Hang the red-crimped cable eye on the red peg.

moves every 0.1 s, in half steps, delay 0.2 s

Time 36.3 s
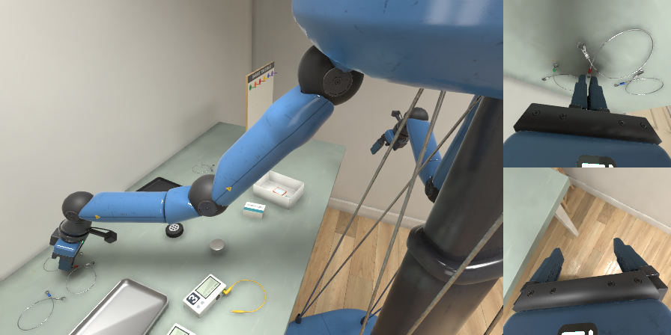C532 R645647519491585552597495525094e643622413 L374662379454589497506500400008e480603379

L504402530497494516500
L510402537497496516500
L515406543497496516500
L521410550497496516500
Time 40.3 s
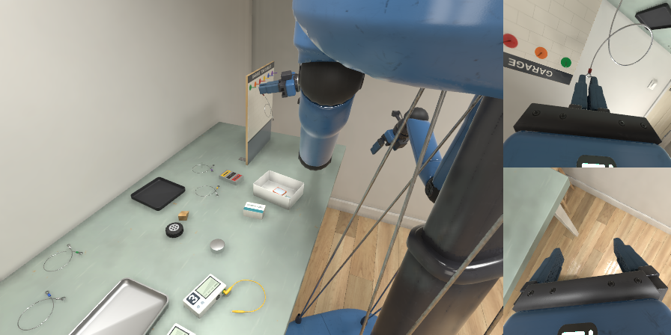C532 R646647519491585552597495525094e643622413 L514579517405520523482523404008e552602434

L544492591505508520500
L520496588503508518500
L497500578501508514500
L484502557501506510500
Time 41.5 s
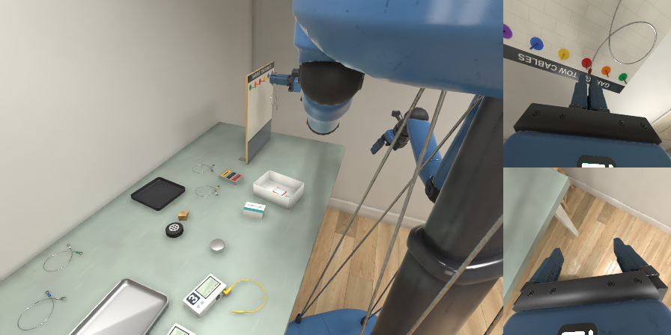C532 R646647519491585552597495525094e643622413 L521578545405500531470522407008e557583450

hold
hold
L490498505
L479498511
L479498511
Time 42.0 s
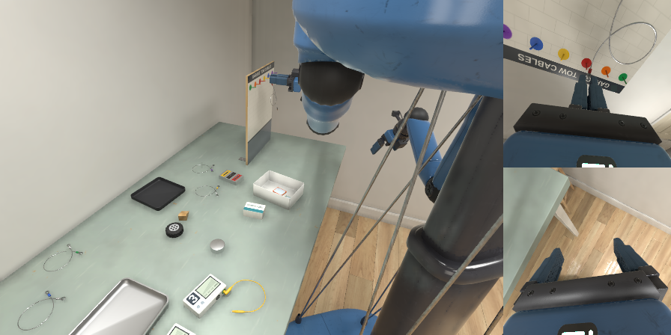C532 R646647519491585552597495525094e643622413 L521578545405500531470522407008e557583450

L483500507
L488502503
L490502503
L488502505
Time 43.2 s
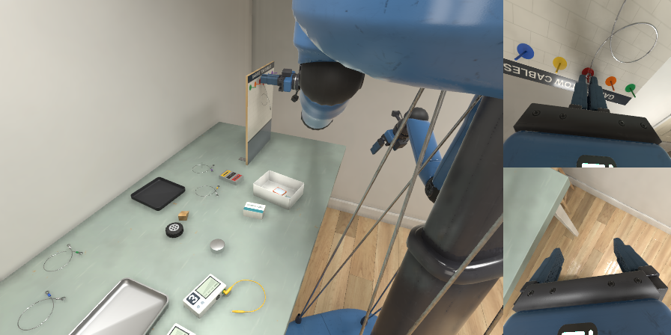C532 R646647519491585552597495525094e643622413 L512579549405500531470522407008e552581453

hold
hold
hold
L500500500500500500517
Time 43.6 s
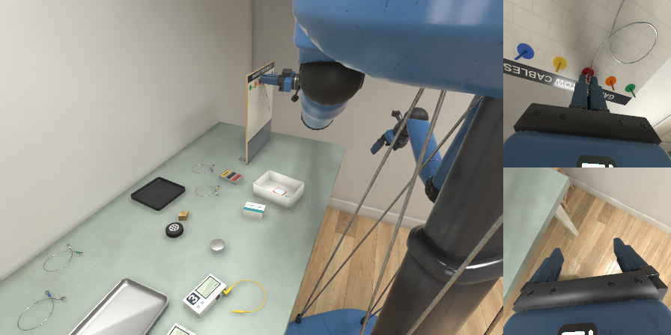C532 R646647519491585552597495525094e643622413 L512579549405500531470522407008e552581453

hold
hold
hold
L502498498
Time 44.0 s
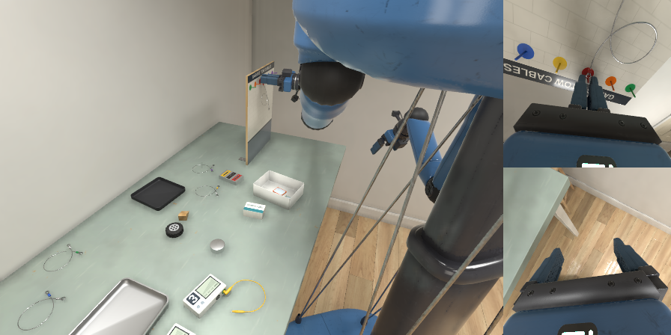C532 R646647519491585552597495525094e643622413 L512580549405500531470522407023e552581453

L513496493
L527494488
L546490479
L562486472
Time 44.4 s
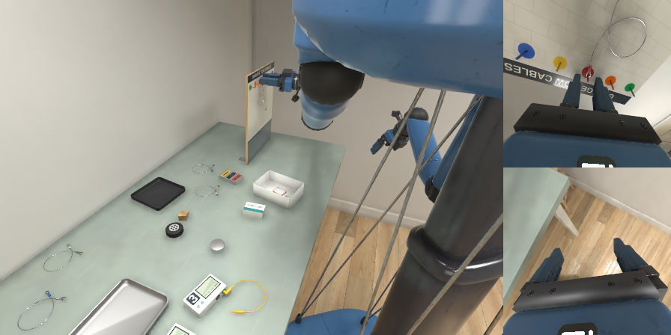C532 R645647519491585552597495525094e643622413 L514579548405500531470522407025e554582452

L572486469
L572484469
L554488476
L533494484
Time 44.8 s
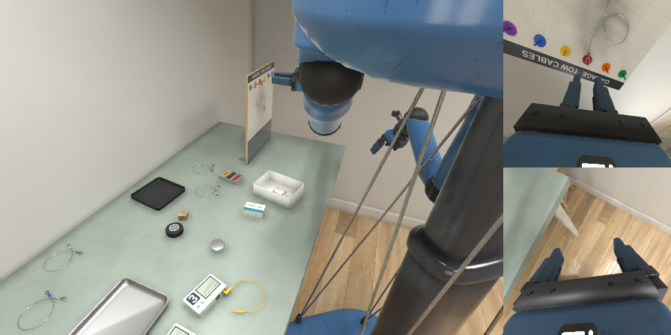C532 R646647519491585552597495525094e643622413 L528576542405500531470522407025e561584448

L515498493
hold
hold
L500498498
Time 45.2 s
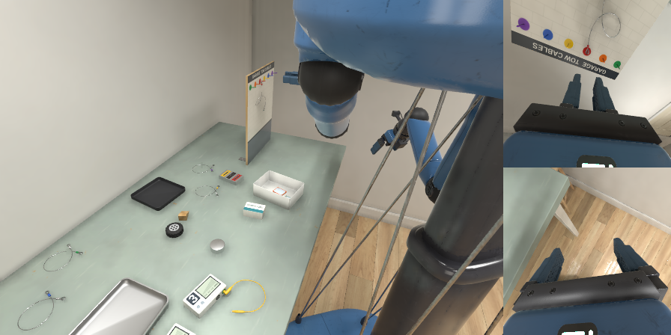C532 R646647519491585552597495525094e643622413 L535575539405500531470522407025e563585447

L500498498
hold
hold
hold
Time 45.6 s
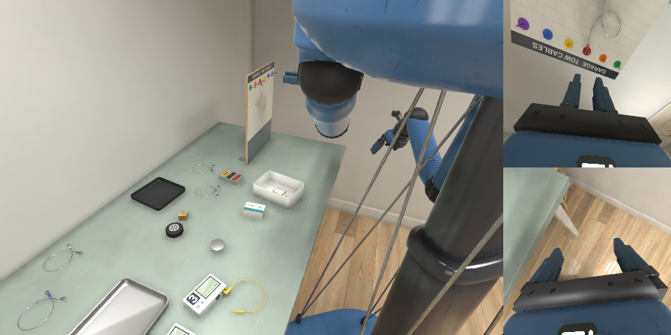C532 R646647519491585552597495525094e643622413 L535575539405500531470522407025e563585447

hold
hold
hold
hold
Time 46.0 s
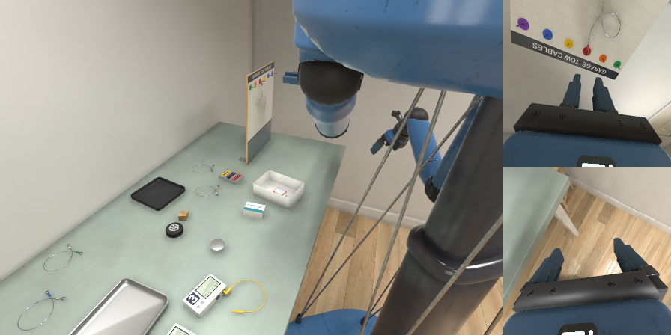C532 R646647519491585552597495525094e643622413 L535575539405500531470522407025e563585447

hold
hold
hold
hold
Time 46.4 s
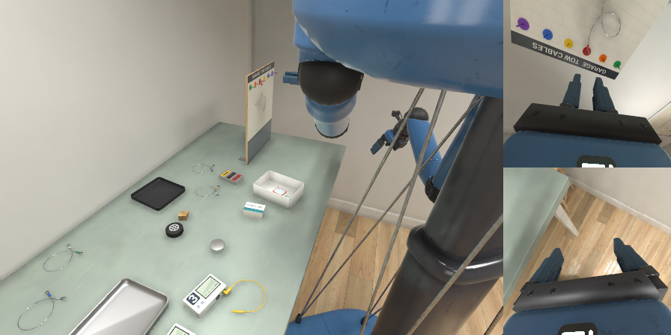C532 R646647519491585552597495525094e643622413 L535575539405500531470522407025e563585447

done
